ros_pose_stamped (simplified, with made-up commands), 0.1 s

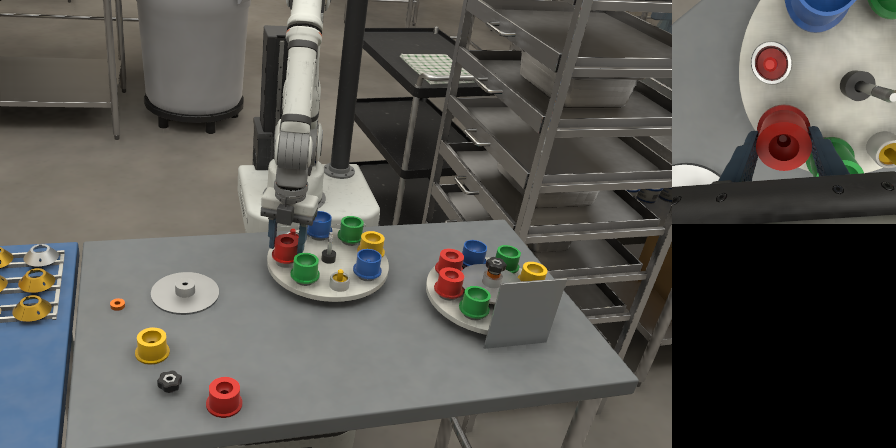R 400 -76 77, 0 0 -100, 41 91 0, 51. Base. Camera 1642 -316 912, -82 23 -52, 21 97 10
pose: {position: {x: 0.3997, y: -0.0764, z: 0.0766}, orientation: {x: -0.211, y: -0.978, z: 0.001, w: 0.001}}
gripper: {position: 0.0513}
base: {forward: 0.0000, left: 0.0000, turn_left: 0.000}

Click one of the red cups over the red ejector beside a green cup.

pose: {position: {x: 0.3991, y: -0.0765, z: 0.0653}, orientation: {x: -0.211, y: -0.978, z: 0.001, w: 0.000}}
gripper: {position: 0.0422}
base: {forward: 0.0001, left: 0.0000, turn_left: 0.000}
